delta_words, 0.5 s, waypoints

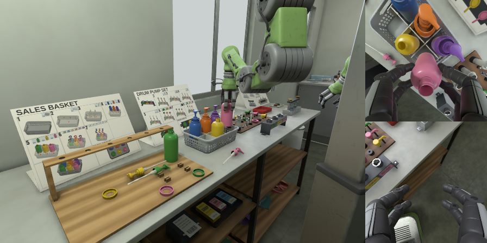R 821 255 1086, 1 88 47, 100 0 -3, 64, tips 19 -40 146, 18 40 146, -18 40 146, -18 -40 146. L 232 249 1006, 0 100 0, 2 0 100, 43, tips 19 30 146, 18 -30 146, -18 -30 146, -18 30 146. Base. Camera 1276, 0 31 95, 100 0 0

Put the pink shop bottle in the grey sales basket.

R right 0 open 1t500500500i500500500m500501500r500499500 L right 3 down 52 near 3 tipnear 1 close 15t500485496i501521494m501522493r501478493 B500500500
